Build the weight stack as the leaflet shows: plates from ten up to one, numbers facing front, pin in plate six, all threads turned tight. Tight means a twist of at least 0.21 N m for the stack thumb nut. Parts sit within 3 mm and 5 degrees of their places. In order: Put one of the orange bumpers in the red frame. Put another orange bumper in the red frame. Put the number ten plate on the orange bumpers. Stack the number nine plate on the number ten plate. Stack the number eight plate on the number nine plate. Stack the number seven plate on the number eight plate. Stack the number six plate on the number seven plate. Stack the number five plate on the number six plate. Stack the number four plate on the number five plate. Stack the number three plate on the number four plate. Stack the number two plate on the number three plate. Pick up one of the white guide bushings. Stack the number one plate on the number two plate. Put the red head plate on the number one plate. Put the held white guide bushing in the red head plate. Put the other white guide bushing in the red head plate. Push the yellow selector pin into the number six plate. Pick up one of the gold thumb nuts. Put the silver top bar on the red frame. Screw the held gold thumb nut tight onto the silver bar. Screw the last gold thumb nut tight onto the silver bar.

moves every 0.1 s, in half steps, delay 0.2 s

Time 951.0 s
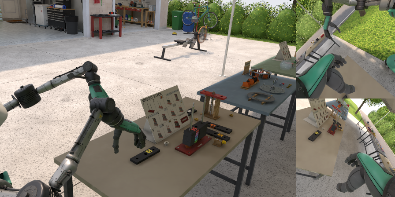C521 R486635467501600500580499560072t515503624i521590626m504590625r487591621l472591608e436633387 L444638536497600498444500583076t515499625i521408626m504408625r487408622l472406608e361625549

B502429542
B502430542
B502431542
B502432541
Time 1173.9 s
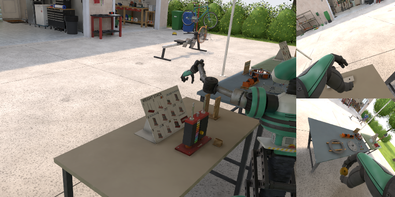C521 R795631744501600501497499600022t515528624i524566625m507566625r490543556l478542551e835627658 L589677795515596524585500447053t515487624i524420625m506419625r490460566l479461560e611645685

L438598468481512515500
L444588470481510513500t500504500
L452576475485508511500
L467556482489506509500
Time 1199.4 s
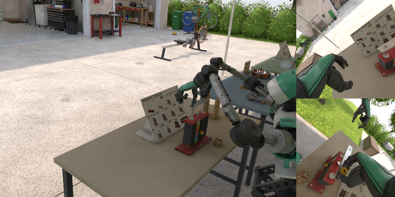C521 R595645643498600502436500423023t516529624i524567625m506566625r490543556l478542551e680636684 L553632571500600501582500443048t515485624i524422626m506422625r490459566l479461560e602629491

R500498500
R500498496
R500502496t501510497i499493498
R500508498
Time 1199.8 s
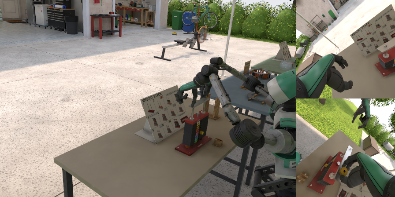C521 R595645643498600502436500423022t515528624i524566625m507566625r490543556l478542551e680636683 L553633571500600501582500443048t515485624i524422626m506422625r490459566l479461560e602629491

R500512500
R500510500
R500498500
R500498500t502511497m500496499
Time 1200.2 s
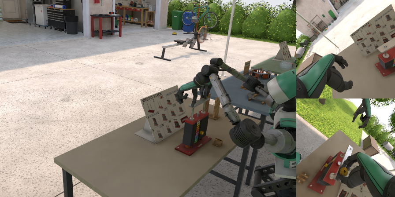C521 R595647642498600502436500423022t514528624i524565625m507565625r490543556l478542551e680637684 L553633571500600501582500443048t515485624i524422626m506422625r490459566l479461560e602629491

hold
hold
hold
hold
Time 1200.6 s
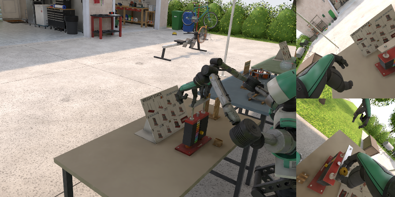C521 R595646642498600502436500423022t515528624i524565625m507565625r490543556l478542551e680637684 L553633571500600501582500443048t515485624i524422626m506422625r490459566l479461560e602629491

R502500500t502509498i499495499
R504500502t501503500i499498500m500499500
R506500502t500499500i500501500m500501500
R506500504m500501500
R510500507498500498500t500498500i500501500m500501500
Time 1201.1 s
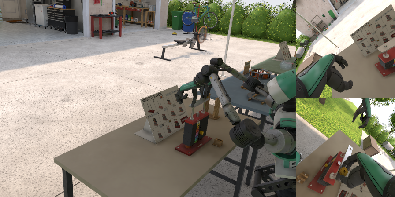C521 R595646642498600502436500423024t515528624i524567626m507567626r490543556l478542551e680637684 L553633571500600501582500443048t515485624i524422626m506422625r490459566l479461560e602629491

R511500509t500497500i500502500m500502500
R513500511t500494500i500504499m500504499r500500501l500500501
R511500517498500500500t500491500i499509499m500507498r500498503l501498503
R498502534i499508499m500506498r500497504l501497504
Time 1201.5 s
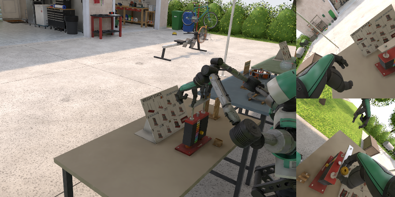C521 R596646643499600501437500423031t515525624i525570626m507572626r490543556l478542551e681637684 L553633571500600501582500443048t515485624i524422626m506422625r490459566l479461560e602629491

R486500549i498506500r500499505l500499503
R496500554r500499504l500499502
R521500548i498493500m500499500l500500502
R546500525t500499501i499488500m500498501r500500502
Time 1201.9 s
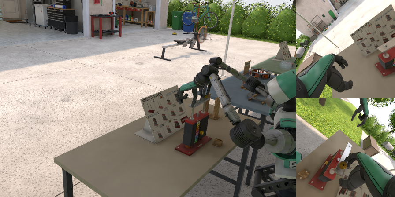C521 R595646649499600500437499423051t515518624i524588625m507580624r490541561l478540555e681638685 L553633571500600501582500443048t515485624i524422626m506422625r490459566l479461560e602629491

R564500497i500484500r500500502l500500502
R563498464i503484500r500500502e539500515
R546496441i503491500r500500502l501500502
R512500439i503500501r500500502
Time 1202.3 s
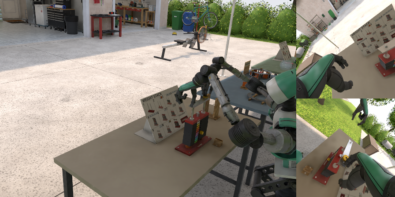C521 R603647654498600500435499424046t515516625i520577625m506577625r490540564l478539557e687640688 L553633572501600500582500442048t515485624i524422626m506422625r490459566l479461560e602629491

R479504454i502504501l501500502
R451502482
R443500510
R449500538
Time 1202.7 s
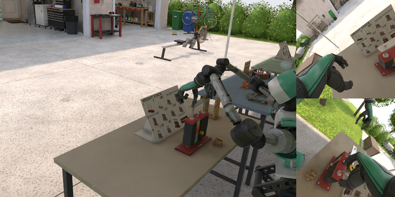C521 R604647643499600500437499423045t515516625i524576626m507577625r490540566l479539559e688639688 L554633570500600501582500443048t515485624i524422626m506422625r490459566l479461560e603629491

R464500556m498495500
R492500560m498494499
R520500552i498491499m499497499e523498512
R548500529i499486499m500500499e547504521
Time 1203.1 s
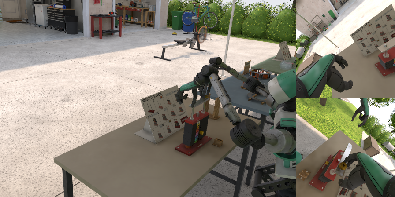C521 R595646649499600500437499422051t515516625i525587626m506578626r490540566l479539560e681638684 L553633570500600501582500443048t515485624i524422626m506422625r490459566l479461560e602629491

R566498501i500481499m501501500e549504521
R567498465i504483499e543506517
R548496441i504490499
R512500443i502502501
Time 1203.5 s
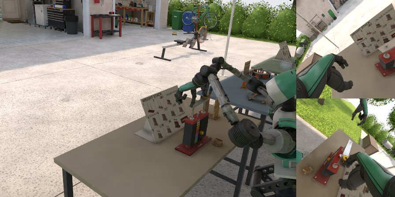C521 R603647654499600500435499424044t515516625i522575625m506576625r490540566l479539560e687639688 L553633572501600500582500442048t515485624i524422626m506422625r490459566l479461560e602629491

R477502456i501506501m500503501
R453502483i500507501m500501500
R445500510
R449500538
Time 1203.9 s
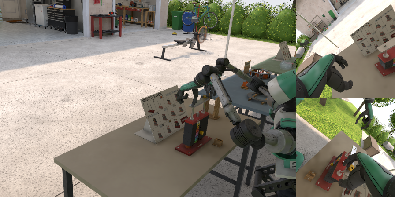C521 R603647642499600500437499422045t515517625i524576625m508577625r490540566l479539560e686638687 L553633571500600501582500443048t515485624i524422626m506422625r490459566l479461560e602629491

R462502557m498495500
R492500560
R520500552i498491500
R548500527i499486500e543500519
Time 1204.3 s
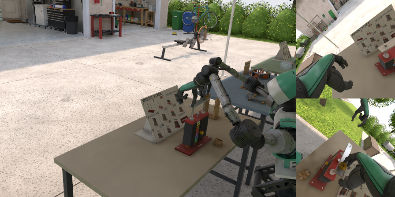C521 R595647650499600500437499422051t515516625i524588625m506577626r490540566l479539560e681638684 L553633570500600501582500443048t515485624i524422626m506422625r490459566l479461560e602629491

R566498501i500482500
R567496467i502484499
R552498444i503491499m501501500
R512500443i502502500
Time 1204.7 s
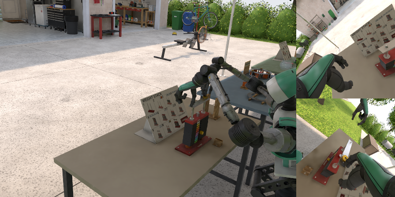C521 R603647653499600500436499424045t515516625i521575625m506576626r490540566l479539560e687639687 L553633572501600500582500442048t515485624i524422626m506422625r490459566l479461560e602628491

R477502456i502505501
R451502482
R445500510i500503500
R449498538
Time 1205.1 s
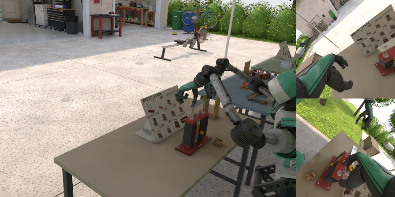C521 R604647643499600500437499423044t515517625i524575625m507577625r490540566l479539560e688639688 L553633571500600501582500443048t515485624i524422626m506422625r490459566l479461560e603628491

R464500558i500501500m498495499e481490491
R492502560m498494499
R520502552i499492500m499498500
R548498527i499486500
